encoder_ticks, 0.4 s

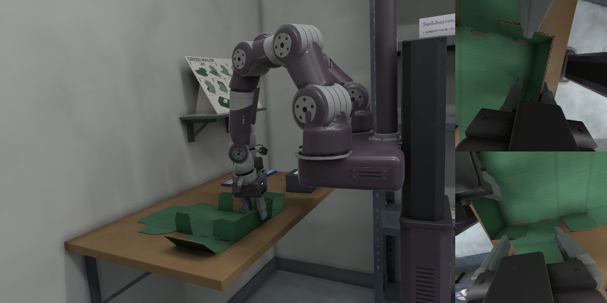R joints -16 43 11 114 2 13 -70, 390 -95 84, -3 0 -100, 99 -11 -3, 94. L joints -25 23 59 86 53 19 -122, 324 6 44, -10 -23 -97, -99 10 8, 38. Torso joints 761. Base. Camera -152 1031 433, 48 -87 -16, -88 -47 -8
1871,2539,2171,3347,2071,2199,1252,94,1769,2312,2714,3031,2648,2260,660,38,761,0,0,2048

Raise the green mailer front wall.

1869,2540,2176,3350,2058,2182,1268,94,1766,2333,2759,2979,2685,2251,625,0,761,0,0,2048
